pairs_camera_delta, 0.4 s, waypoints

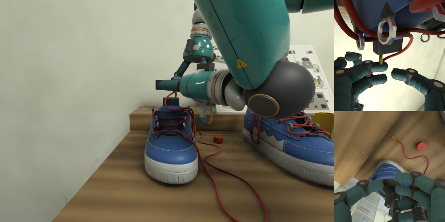R 66 -56 426, -18 97 17, 68 25 -69, 18, tips 0 -18 129, 12 17 131, -12 17 131. L 5 -69 373, -57 -19 80, -82 11 -56, 5, tips 0 12 129, 12 -10 130, -12 -11 131. Base. Head 0 10. Camera 158, 0 -98 -17

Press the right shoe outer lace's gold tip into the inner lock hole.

R: position x=+0 y=+0 z=+1 grip=+1 thumb thumb_x=+0 thumb_y=+0 thumb_z=+0 index index_x=+0 index_y=-1 index_z=-1 middle middle_x=+0 middle_y=+0 middle_z=+0 | L: position x=+1 y=-16 z=-3 rotation rx=-0.9 ry=+0.3 rz=+0.4 thumb thumb_x=+0 thumb_y=+0 thumb_z=+0 index index_x=+0 index_y=+1 index_z=-1 middle middle_x=+0 middle_y=+0 middle_z=+0 | base forward=+0 left=+0 turn_left=+0.0 | head pan=+0.1 tilt=+0.0
